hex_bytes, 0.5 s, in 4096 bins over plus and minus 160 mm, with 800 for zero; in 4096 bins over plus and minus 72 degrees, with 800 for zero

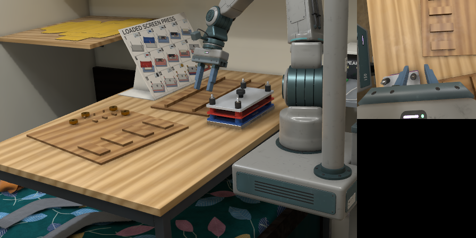R 46 490 1717, -29 90 -34, -75 1 66, 41. Base. Camera 1461, -2 33 94, 100 7 0

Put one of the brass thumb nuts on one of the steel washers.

8FCE6A9F58166AF7C9A1A800800800
